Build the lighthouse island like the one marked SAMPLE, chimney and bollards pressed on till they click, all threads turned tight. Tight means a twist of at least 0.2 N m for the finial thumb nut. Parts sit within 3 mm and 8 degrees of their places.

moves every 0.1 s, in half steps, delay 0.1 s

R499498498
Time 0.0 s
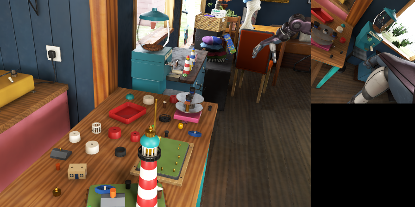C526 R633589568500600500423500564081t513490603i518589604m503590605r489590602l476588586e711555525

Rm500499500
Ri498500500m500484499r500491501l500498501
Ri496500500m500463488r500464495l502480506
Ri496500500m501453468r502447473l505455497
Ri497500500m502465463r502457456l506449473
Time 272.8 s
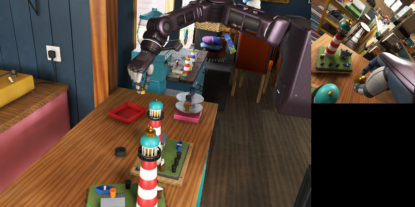C526 R494584450497600497447496415010t513524604i513555605m506538553r491535547l482535543e556530513

R493492498500492500500
R489482500498484501500
R487478500498474501500
R492480503498468501500
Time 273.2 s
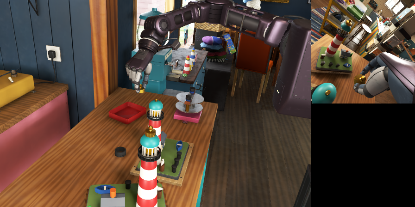C526 R493583450498600497451496413010t513524604i513555605m506538553r491535547l482535543e555531512

R508492504500462500500
R525504506502460499500
R547518507504462501500
R560530507506464500500e514510516
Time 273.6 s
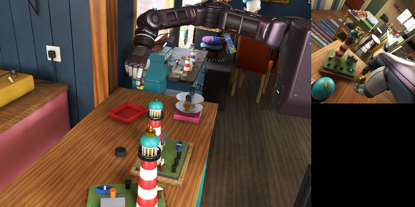C526 R494581451499600496474496404010t513524604i513555605m506538553r491535547l482535543e554536511

R560532507506470500500
R550528504506476498500
R530518502
hold
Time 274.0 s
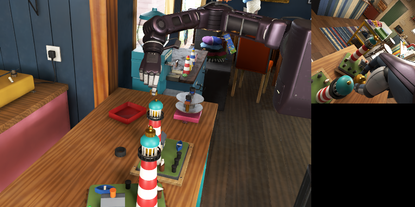C526 R504587454499600499495499400010t513524604i513555605m506538553r491535547l482535543e557538515

R503500497502500499500
hold
hold
R502506499
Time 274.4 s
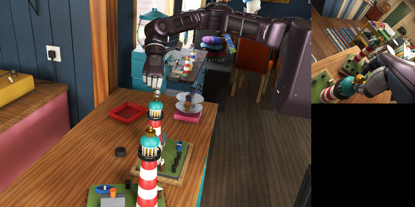C526 R506589454500600501497500400010t513524604i513555605m506538553r491535547l482535543e557538515

R501514502
R501516502
R500512500
R501510497
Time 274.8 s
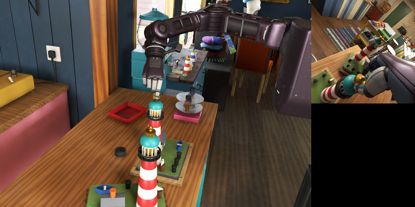C526 R506591454500600501497501400010t513524604i513555605m506538553r491535547l482535543e557540515

R501508497500508500500
R501504497501544502500
R502502499501584502500e534450524
R502500499501596502500
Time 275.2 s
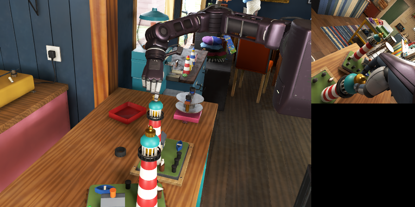C526 R506592454499600501478501402010t513524604i513555605m506538553r491535547l482535543e561536518

R502500499498588501500
R501500497498576501500t502512497r500501500e509432490
R504502499500576500500
R504502499499578498500
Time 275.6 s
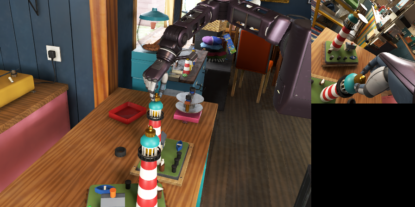C526 R506592455499600501432500427010t513524604i513556605m506538553r491535547l482535543e563526518

R502500499498584501500
R502500499498592501500e471516478
R501500497500608500500
R502500495500622500500e435474423
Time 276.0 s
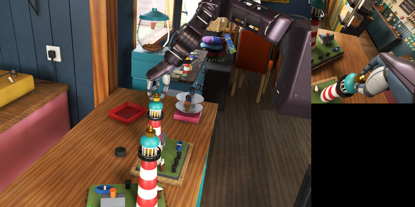C526 R506592455500600500403500474010t514525604i513556605m506538553r491536547l482535543e561525516

R502500495500630500500e430432383
R503500497503630501500e437404350
R503500497504630499500e453406334
R504500499502632499500e468430340
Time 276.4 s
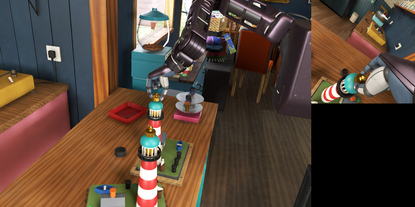C526 R506592454500600500423500564010t514524604i513556605m506538553r491536547l482535543e547510487

R502498499503632501500e473478380
R503498497501610502500e477510428
R503500497500564500500
hold
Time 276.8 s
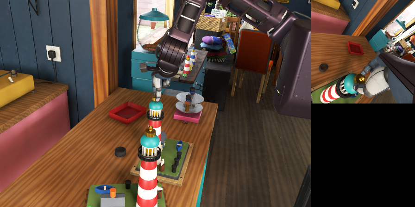C526 R506592454499600501488499599010t514524604i513556605m506538553r491536547l482535543e543507472

hold
Rt500511497i501488497
R504500499500492500500t500505499i500495499
R502500499500452500500t500499500i500501500
